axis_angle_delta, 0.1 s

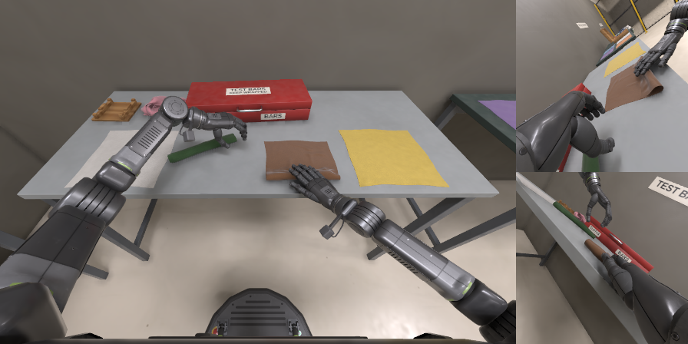R 453 -161 821, 41 26 -88, 74 47 48, 30, tips 56 104 74, 27 145 94, 4 153 102, -18 144 97, -40 123 85. L 608 81 936, 12 -33 -94, -32 88 -35, 50, tips 15 -14 124, 21 -79 125, 4 -80 125, -13 -80 122, -27 -82 109. Base. Head 0 49. Camera 84 0 1395, 64 0 -77, 0 -100 0

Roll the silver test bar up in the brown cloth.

right position: -1.3 -0.1 -0.1; rotation: -0.41 0.91 -0.02 0.6; gripper: 2.9; thumb: 0.0 0.0 0.0; index: 0.1 -0.4 0.4; middle: 0.0 0.0 0.0; ring: 0.0 0.0 0.1; little: 0.0 0.0 0.0
left position: 0.0 0.0 0.0; gripper: 5.0; thumb: 0.0 0.0 0.0; index: 0.0 0.0 0.0; middle: 0.0 0.0 0.0; ring: 0.0 0.0 0.0; little: 0.0 0.0 0.0
base: 0.0 0.0 0.0
